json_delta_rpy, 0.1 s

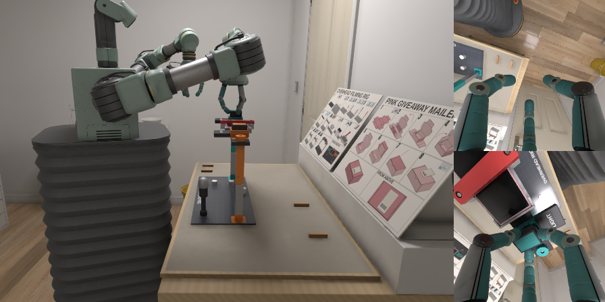R 448 -9 306, 0 0 -100, -20 98 0, 33, tips 0 -25 146, 20 11 146, -22 12 146. L 355 358 337, 0 0 -100, -53 85 0, 53, tips 0 35 146, 29 -18 146, -29 -17 146. Base. Camera 73 -1110 455, 29 92 -25, 95 -30 1

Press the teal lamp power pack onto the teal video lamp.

{"right": {"position": {"x": -0.3, "y": 0.0, "z": -0.8}, "grip": 0.12}}
